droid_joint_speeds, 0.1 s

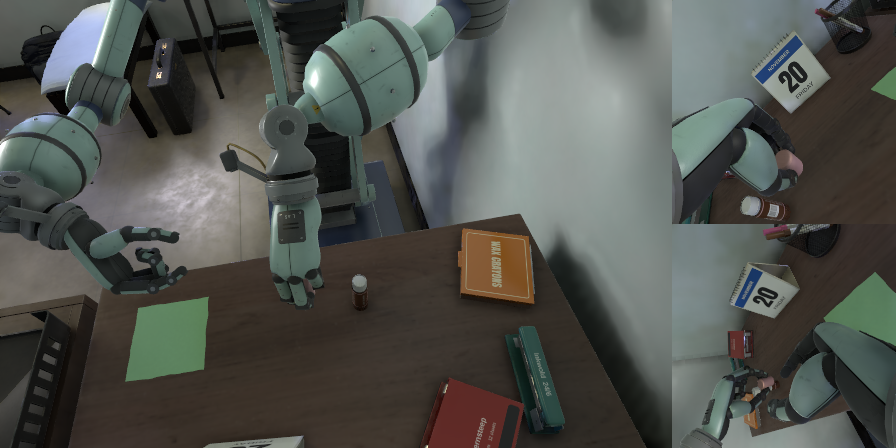R joints 29 36 -7 79 94 -73 66, 612 -253 159, 0 100 1, 71 1 -71, 18, tips 15 24 124, 16 70 125, 6 44 74, -10 41 66. L joints 82 0 -96 67 44 -68 68, 657 -90 93, 7 10 -99, -98 16 -6, 16, tips 15 -31 124, 24 -63 126, 6 -62 125, -10 -42 56. Torso joints 421. Camera 914 -48 598, -57 3 -82, 15 99 -7

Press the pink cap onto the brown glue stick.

[0.00, 0.00, 0.00, 0.00, 0.00, 0.00, 0.00, 0.81, 0.000, 0.000, 0.000, 0.000, 0.000, 0.000, 0.000, 0.000, 0.000, 0.000, 0.000, 0.000, -0.12, -0.06, 0.23, 0.14, -0.59, -0.82, 0.27, 0.98, 0.000, 0.000, 0.000, 0.000, 0.000, 0.000, 0.000, 0.000, 0.000, 0.000, 0.000, 0.000, -0.003]
